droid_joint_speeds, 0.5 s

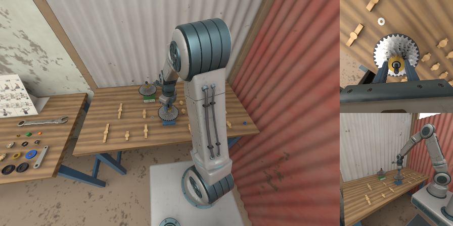R joints -20 23 -9 117 6 40 -42, 490 92 150, 1 0 -100, 75 -66 0, 38. Torso joints 568. Base. Head -7 52. Camera -3 142 732, 61 -7 -79, -12 -99 0

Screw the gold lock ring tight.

[-0.36, 0.05, -0.43, 0.00, 0.26, 0.03, 1.74, 0.73, 0.000, 0.000, 0.000, 0.000, 0.00, 0.00]
